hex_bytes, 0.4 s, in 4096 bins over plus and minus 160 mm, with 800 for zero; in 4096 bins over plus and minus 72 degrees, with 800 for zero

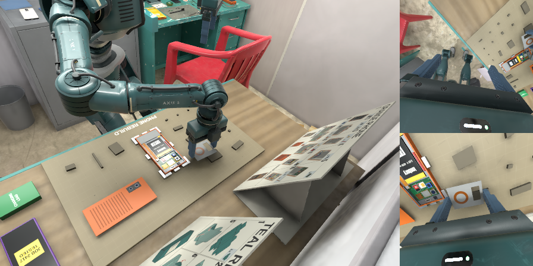R 79 567 477, 1 100 0, 83 -1 56, 73. L 69 341 794, 0 100 0, -25 0 -97, 110. Base. Camera 614, 9 72 69, 99 -12 0

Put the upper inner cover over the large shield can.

9133EF8197FE81076C5BE800800800800800800000800800800
